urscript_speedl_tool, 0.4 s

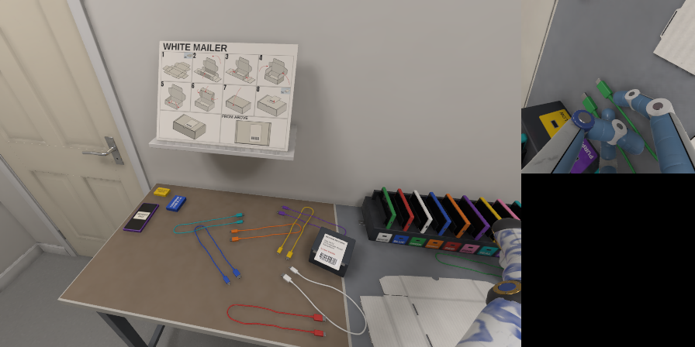R 826 698 390, 61 79 -9, -78 62 12, 24, tips 0 29 103, 14 8 146, -14 8 146. Base. Camera 720, 0 60 80, 100 0 0

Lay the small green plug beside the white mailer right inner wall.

speedl(in_tool([0.005, -0.006, 0.022, 0.00, 0.00, 0.00]), a=5)
rq_move(212)
set_thumb([0.000, 0.000, 0.000])
set_index([0.000, 0.000, 0.000])
set_middle([0.000, 0.000, 0.000])
set_base([0.000, 0.000, 0.000])
